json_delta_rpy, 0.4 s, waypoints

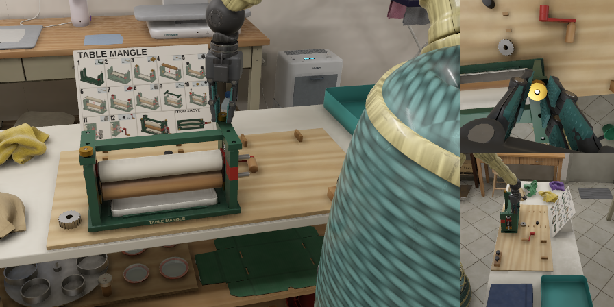R 636 -424 232, 0 2 -100, -92 -40 0, 23. Base. Camera 65 462 706, 46 -74 -49, -84 -54 2

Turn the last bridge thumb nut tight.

{"arm": {"position": {"x": -0.3, "y": -1.6, "z": 0.7}, "rotation": {"roll": -0.9, "pitch": 0.2, "yaw": -51.3}, "grip": 0.11}}
